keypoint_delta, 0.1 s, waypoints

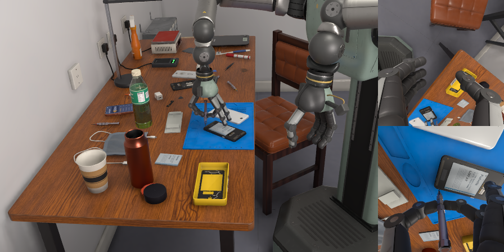R 4 709 1303, -4 100 -8, 92 0 -39, 5, tips 0 -13 129, 23 81 144, 0 10 131, -23 81 144. L 245 554 862, -16 98 -8, -90 -18 -40, 52, tips 0 36 145, 23 -34 146, 0 -34 146, -23 -34 146. Base. Camera 770, -4 49 87, 100 8 0

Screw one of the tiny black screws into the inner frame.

R503502492505499520475500504t500521484i500501500m500467467r500501500 L500500500504500501496499499t500500500i500500500m500500500r500500500 B500500500
